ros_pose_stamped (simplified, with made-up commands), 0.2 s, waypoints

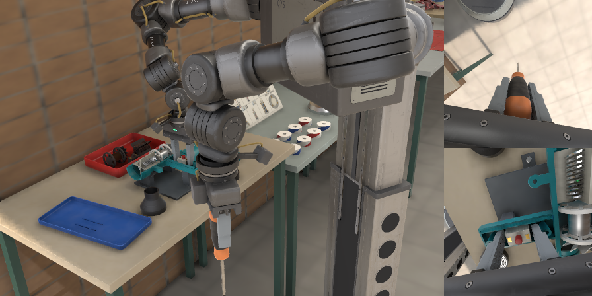R 321 -329 86, 0 0 -100, 49 -87 0, 45. L 470 319 273, -1 -1 -100, 19 98 -1, 29. Base. Camera 739 986 791, -35 -83 -44, -91 40 -4
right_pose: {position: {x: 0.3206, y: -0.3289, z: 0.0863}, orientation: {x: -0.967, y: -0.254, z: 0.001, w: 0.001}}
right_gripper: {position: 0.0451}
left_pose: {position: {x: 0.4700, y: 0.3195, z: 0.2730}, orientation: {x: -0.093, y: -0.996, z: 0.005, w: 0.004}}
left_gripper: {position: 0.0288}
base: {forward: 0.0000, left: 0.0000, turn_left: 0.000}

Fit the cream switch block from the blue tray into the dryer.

right_pose: {position: {x: 0.3207, y: -0.3293, z: 0.0942}, orientation: {x: -0.967, y: -0.254, z: 0.001, w: 0.001}}
left_pose: {position: {x: 0.4701, y: 0.3196, z: 0.2732}, orientation: {x: -0.093, y: -0.996, z: 0.005, w: 0.004}}
left_gripper: {position: 0.0002}
